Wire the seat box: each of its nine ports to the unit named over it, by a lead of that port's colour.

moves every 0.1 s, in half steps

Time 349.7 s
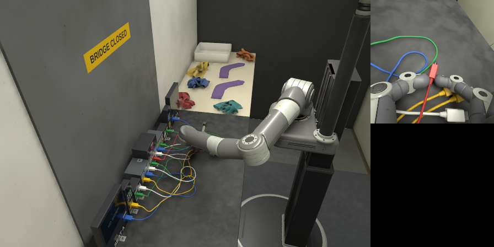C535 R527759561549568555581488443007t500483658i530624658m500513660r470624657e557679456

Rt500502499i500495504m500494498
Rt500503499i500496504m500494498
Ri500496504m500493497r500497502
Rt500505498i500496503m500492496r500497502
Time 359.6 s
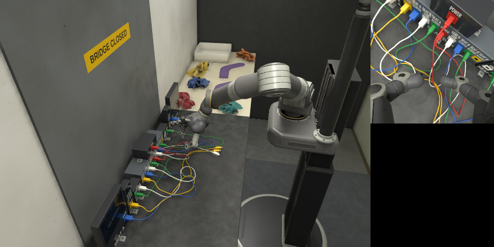C535 R491725528451587494461484591026t500474658i530625657m500523660r470625657e568609463

R614506530515444464500
R615508531512444466500
R615510531508442468500
R617512533504440466500
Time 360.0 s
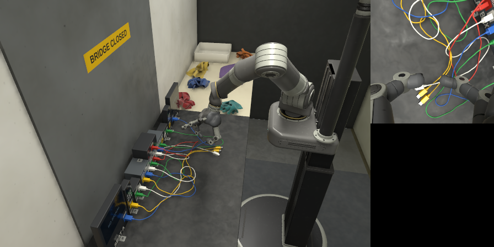C535 R517727535477596486424491564026t500474658i530625657m500523660r470625657e567597476

R614514536499440467500e471476563
R612516534495440469500e466486563
R609518534491440470500e460494565
R604520534487440471500e454504565
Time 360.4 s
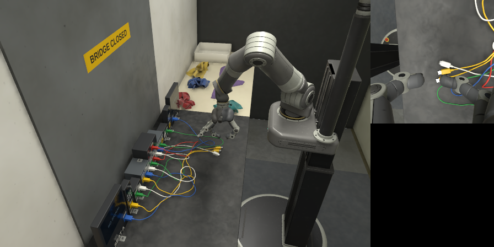C535 R539731541503598479405509529026t500474658i530625657m500523660r470625657e560593490

R600522532484440474500e450514564
R591524529478440477500e444524566
R581524528475442477500e442534563
R564526524474450478500e445540555
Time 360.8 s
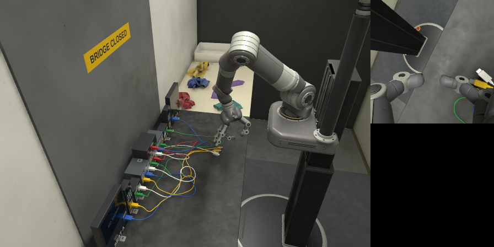C535 R562736548534590472407528476026t500474658i530625657m500523660r470625657e549597504

R545524518476460481500
R528522512482470487500
R515520507487482493500
R506514503494492497500
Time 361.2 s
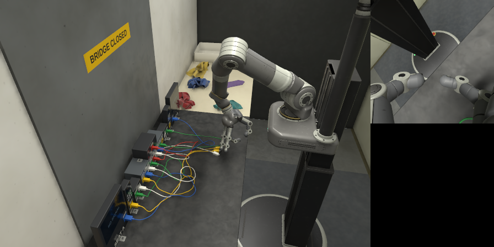C535 R568741550547582469416531455026t500474658i530625657m500523660r470625657e540604512

hold
R500500500500500500500
hold
hold
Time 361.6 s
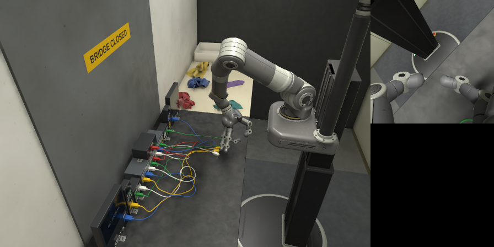C535 R568741551548582469417531454026t500474658i530625657m500523660r470625657e540605513

R500510500
R501522499
R500526500
R499522501
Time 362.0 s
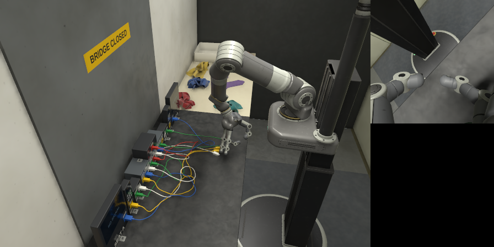C535 R568745550548582469417531455026t500474658i530625657m500523660r470625657e538608514

R496514501
R493506501
R489502500e497506491
R484500498
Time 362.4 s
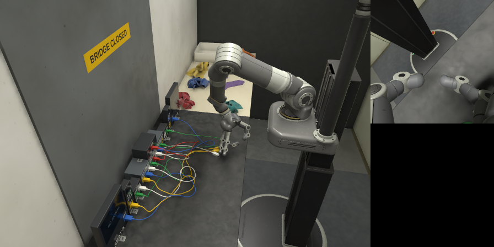C535 R566747550548582469416531455026t500474658i530625657m500523660r470625657e536610514

R485500493
R486500488
R485500481
R484500477
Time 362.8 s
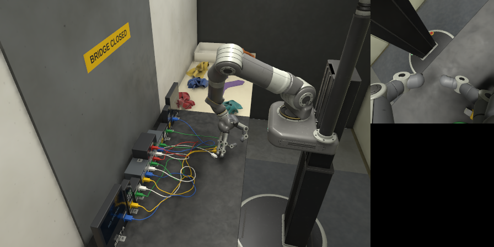C535 R562747547548582469417531455026t500474658i530625657m500523660r470625657e537610511

R484500474
R484500474
R481500474
R479500475e503500477
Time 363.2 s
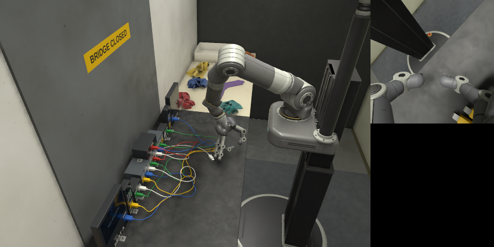C535 R558747541548582469417531455026t500474658i530625657m500523660r470625657e538610508

R482500478
R485500481
R490500490
hold
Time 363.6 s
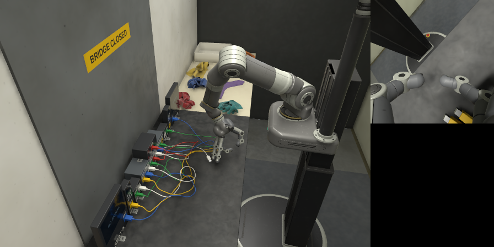C535 R555747538548582469417531455026t500474658i530625657m500523660r470625657e539610504

hold
hold
R501500513
R502500528
R496500537
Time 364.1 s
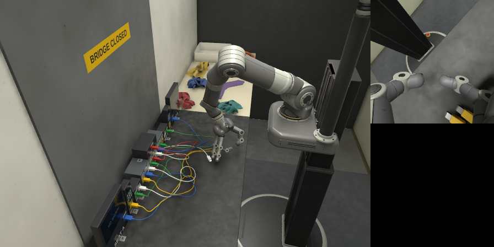C535 R555747540547582469416531455026t500474658i530625657m500523660r470625657e538610507

R492500538
R488500531
R485500522e493510507
R483498508
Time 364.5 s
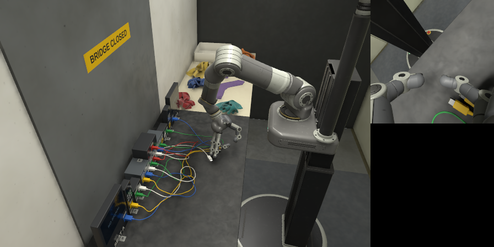C535 R553747548547582469416531455026t500474658i530625657m500523660r470625657e536612511

R480498494
R481500485
R483502483
R488500484
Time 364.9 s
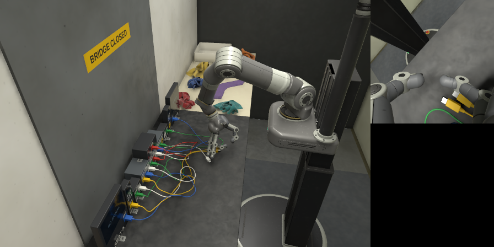C535 R549747545548582469417531455026t500474658i530625657m500523660r470625657e536612509

R489500486
hold
R497500497
hold
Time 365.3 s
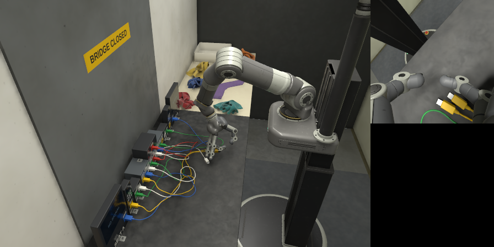C535 R547747544548582469417531455026t500474658i530625657m500523660r470625657e536612508

hold
R497486500497500503500
R493474498494500503500
R485470495489502505500
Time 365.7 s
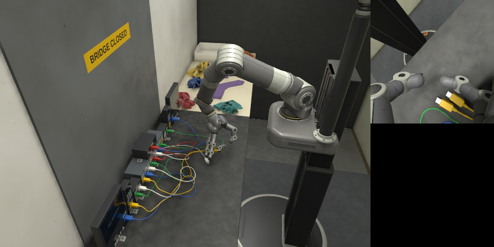C535 R546744543546582467416529454026t500474658i530625657m500523660r470625657e538609510

R472474491484502509500e506482530
R454484486480504511500e499494534
R441496481477504511500e490506542
R431508480476504512500e482518548
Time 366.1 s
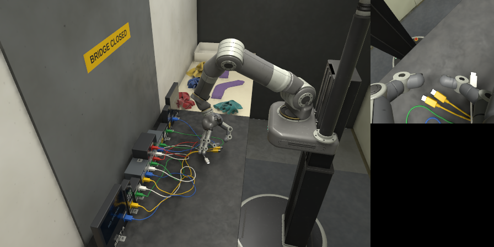C535 R537740540539580454413516452026t500474658i530625657m500523660r470625657e538607517

R424520478474504513500e476530550
R428530477474506513500e473540550
R436534478477506514500
R449536484480504514500
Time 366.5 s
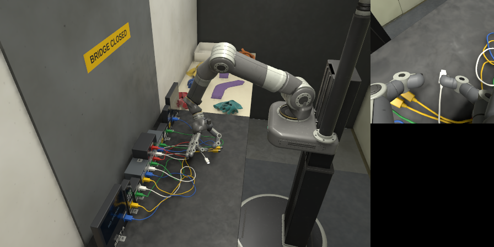C535 R521746534531573439411499454026t500474658i530625657m500523660r470625657e532616527

R465534489483504511500
R480530494487504507500
R490522498491504505500
R497512500
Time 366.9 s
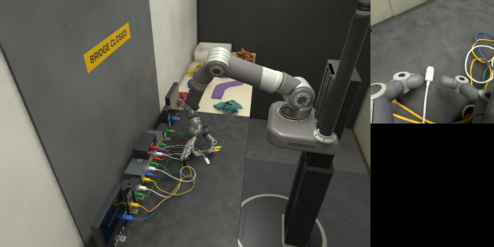C535 R515752532526568431411490456026t500474658i530625657m500523660r470625657e529623535

hold
hold
hold
R503512497500502500500
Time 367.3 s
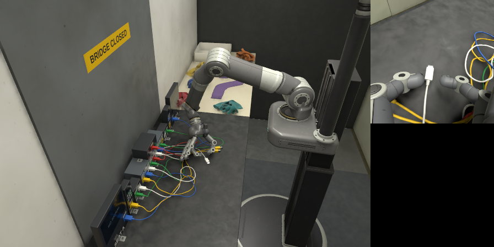C535 R515753532525568431411488457026t500474658i530625657m500523660r470625657e529623535

R506524497500506500500
R506526497
R503522500
R501516501e494514497
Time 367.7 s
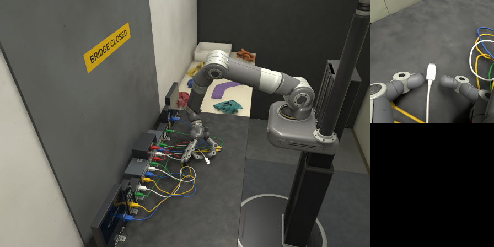C535 R516758532523568430410488459026t500474658i530625657m500523660r470625657e527627536

R500510500e496510496
Re497506497
hold
hold
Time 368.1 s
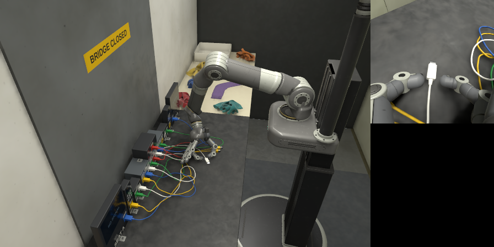C535 R516759532522568430410487459026t500474658i530625657m500523660r470626656e527628536

Rr500498501
Rt500505500m500496500r500499501
Rm500495500
Rt500505500m500495500
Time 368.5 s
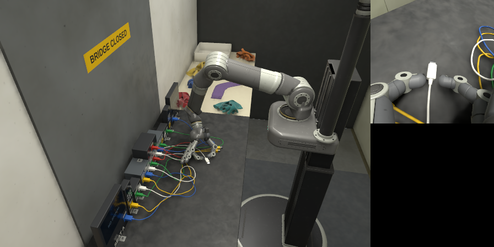C535 R516759532522568430410487459019t500477658i530625657m500520660r470626656e527628536

Rt500504500m500495500
Rm500495500
Rt500503500m500495500
Rt500503500m500495500
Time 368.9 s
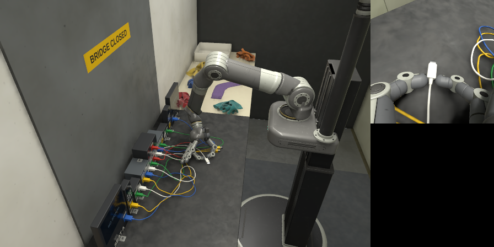C535 R516759532522568430410487459012t500480658i530625657m500516661r470626656e527628536

Rt500503498i500499501m500494497r500498502
Rt500510494i500496503m500484490r500495505
Rt500516490i500492506m500475483r500492507
Rt500517490i500492507m500473482r500491507
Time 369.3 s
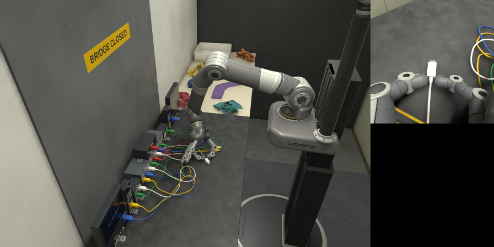C535 R516759532522568430410486459009t500481658i530619661m500514660r470625657e527628536

R501502499500500497500t500518489i500492506r500492507
Ri500492506m500473482r500493506
Rt500519488i500492506r500492506
Ri500497502r500492506
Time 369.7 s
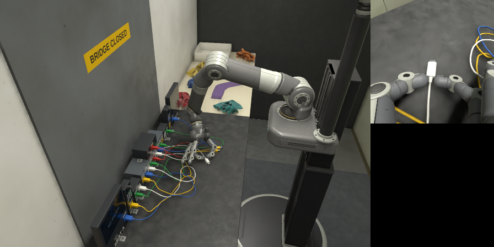C535 R516759532521568430410486459009t500481659i530607671m500513660r470622659e527627536

hold
R503504500
Ri500499501m500473482r500492506
Ri500497502
hold
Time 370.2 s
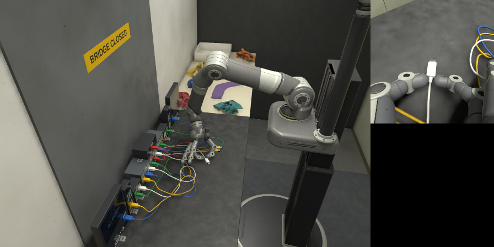C535 R516758532521568430410486459009t500481659i530607671m500513660r470621660e527627536

Ri500499500
hold
Ri500499500
Ri500496502r500492506
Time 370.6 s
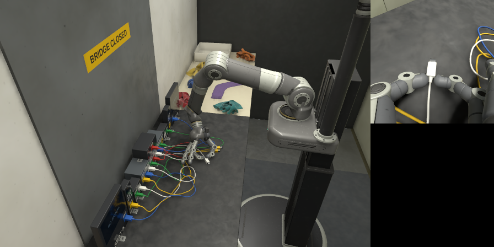C535 R516758532521568430410486459009t500481659i530605671m500513660r470621660e527627536

Ri500494503
R503502500
R507490502502502496500i500496502
R513472505502506496500i500496502m500472482
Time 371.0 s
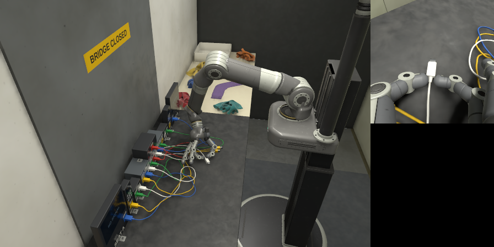C535 R516758532521568430410486460009t500481659i530600674m500513660r470618662e528626536

R515450513500520494500t500520487r500492506
R516436520499534496500t500519488i500497501m500474483r500492505e527442508
R512434530500550497500t500515490i500496502m500479487r500492505
R505440534500560497500t500512493i500495502m500484491r500492505
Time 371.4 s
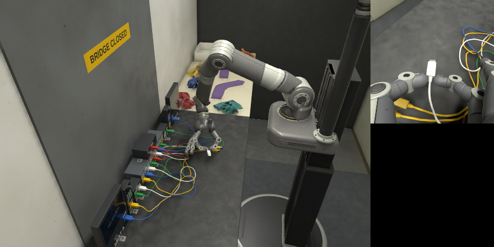C535 R519745536504568427402488484009t500481660i530595676m500512660r470608669e533614538

R496454537499562499500t500511493m500486492r500492505
R489468538497564497500i500498500r500492504e521470510
R482480542497564497500i500501499r500492504e513480502
R476486539499562499500m500485491r500494503e509486495
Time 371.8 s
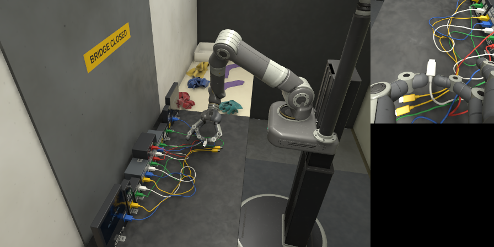C535 R516737545470568433406490533009t500481659i530592677m500513661r470599674e539606541

R472492540499564499500t500513492i500502499m500482489r500496502
R466496540499564499500t500515491m500479487
R462502539499564499500t500517490i500501500m500477485
R457506536499564499500t500518489m500475483
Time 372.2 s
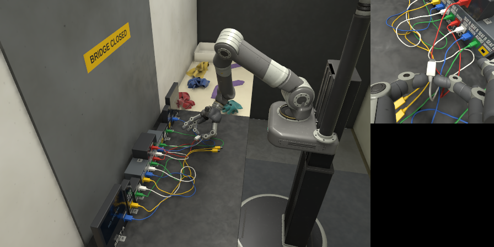C535 R508736555442567454433493574009t500481660i530594676m500513661r470595676e539604537

R451510535500564500500t500520487m500472480
R447512537500564500500e486516430
R444516534500562500500
R441522531500558500500
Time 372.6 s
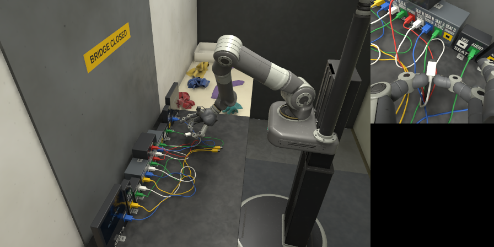C535 R496739564428567485475494597009t500481660i530594677m500512660r470595676e537607524

R437526529501556499500
R436530525501554499500
R439530517500546500500
R444528514500536500500
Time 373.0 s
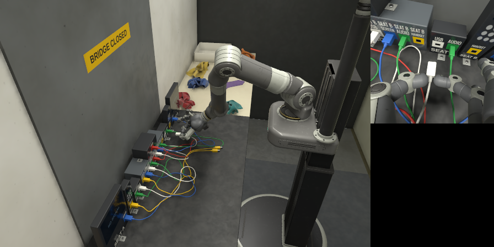C535 R482745570428568513514496599009t500481660i530594677m500512660r470595676e535613511

R454524510500522500500
R466520505500510500500
R480512502503504500500
Rt500519488m500474483r500499500
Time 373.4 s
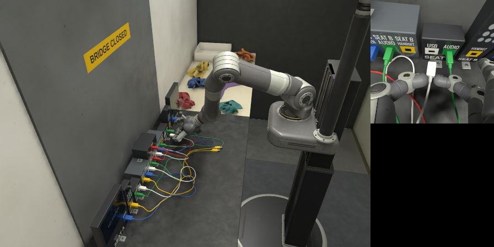C535 R475749573430568521525496597009t500481660i530594677m500512660r470595676e534617508

Rt500515490i500497501m500479487r500496501
Rt500512493i500495502m500484491r500495502
Rt500511493i500508496m500486492r500509496
Ri500516491r500516492
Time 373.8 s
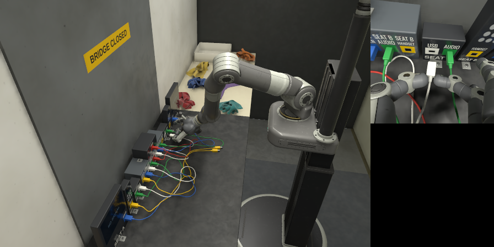C535 R475749572430568522525495597009t500481660i530591678m500512661r470591677e534618507

Ri500516491r500516491
Ri500516490r500516490
Ri500515490r500515489
Ri500512491r500513491
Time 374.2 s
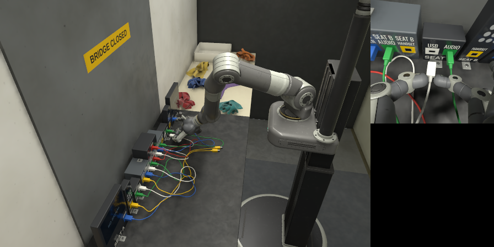C535 R475749572430568522525495597009t500481660i530613665m500512661r470613665e534618507

Ri500509493r500509493
Ri500506495r500506496
hold
hold
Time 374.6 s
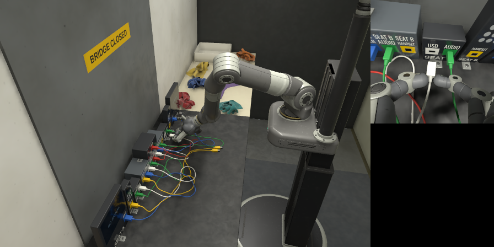C535 R475749572430568522525495597009t500481660i530622658m500512661r470624658e534618507

R491500505491492503500
R483502511483484505500
R483502511487488504500
R486502505
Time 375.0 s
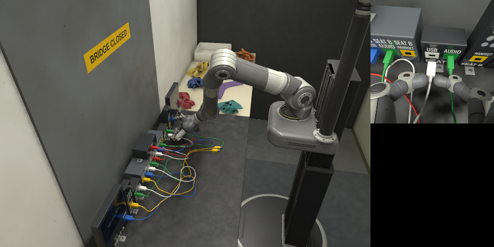C535 R472749574427567511518503598009t500481660i530623658m500512661r470624658e532617516

R492500500
R494500500
R497500503
hold
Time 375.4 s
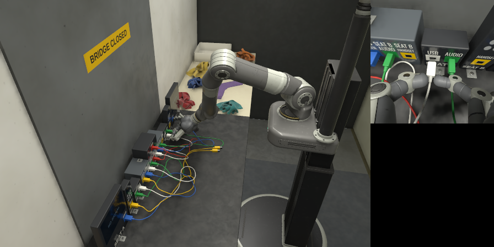C535 R471749574427567511517503598009t500481660i530623658m500512661r470624658e532618517

hold
hold
hold
hold
R499500501
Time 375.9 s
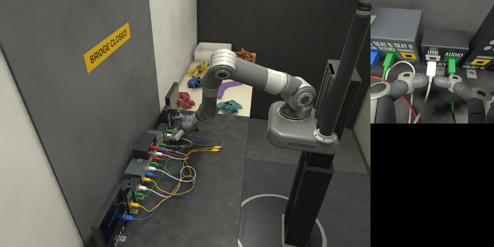C535 R471749574427567511517503598009t500481660i530623658m500512661r470624658e532618517

R497500503
R496500501
R496500501
R496500501
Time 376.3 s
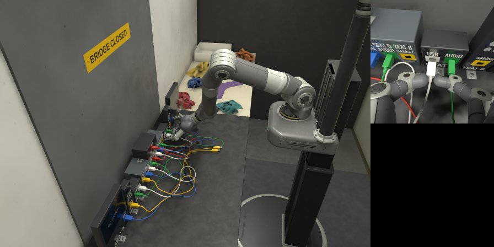C535 R470749574427567511517503598009t500481660i530623658m500513661r470624658e532618517

R493500501
R491500503
R491500503
hold
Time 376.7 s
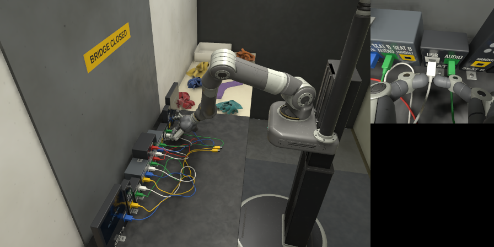C535 R470749574427567511517503598009t500481660i530623658m500513660r470624658e531618518

hold
R490500501
R486500502
R483500502
R482502504
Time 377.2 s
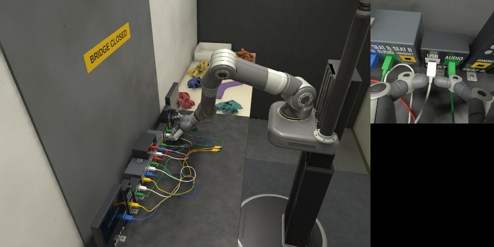C535 R469749574427567511517503598009t500481659i530623658m500513660r470624658e531618518

R480502505
R477502505i500502499r500502498
R474502505
R474504505i500502499
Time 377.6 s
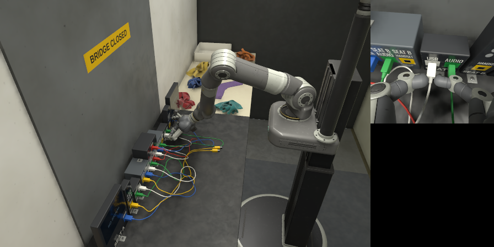C535 R468749575427567511517503598009t500481658i530625656m500513660r470625656e531618518

Ri500501499
Rr500501499
hold
Ri500504497
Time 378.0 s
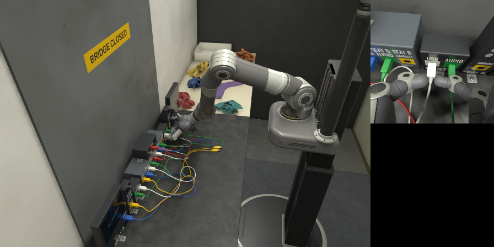C535 R468749575427567511518503598009t500481658i530623658m500513660r470626656e531618517

Rt500508496i500504496m500489495
R489504503t500503499i500501499m500496499
R496504501t500499500i500497503m500501500
R501504499t500498500i500497503m500502500
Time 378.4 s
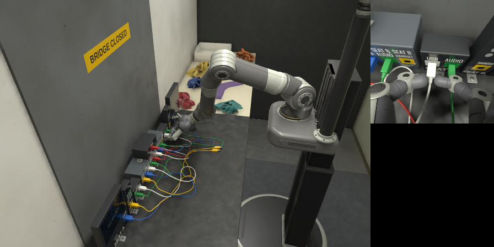C535 R468749575427567511518503598010t500480658i530625657m500513660r470626655e531618517

R506502497t500496500m500504500
R507498499t500495500m500505500
R507492499t500495500i500501499m500510501r500499501
R509484497i500502498m500508500
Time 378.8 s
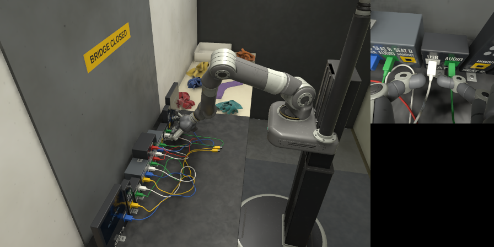C535 R469748574427567511517503598022t500476658i530622659m500520660r470626656e532617517

R514476498500498500500m500505500
R533472494503492494500m500501500r500499501e520462509
R551472490506484489500i500503497
R571472491509468480500
